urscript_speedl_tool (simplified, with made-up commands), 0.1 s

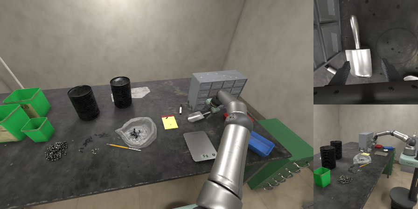R 385 705 749, -22 95 23, 35 29 -89, 70. Base. Camera 789, 0 64 77, 100 0 0

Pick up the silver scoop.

speedl(in_tool([0.000, 0.000, 0.000, 0.00, 0.00, 0.00]), a=5)
rq_move(93)
set_base([0.000, -0.174, 0.00])
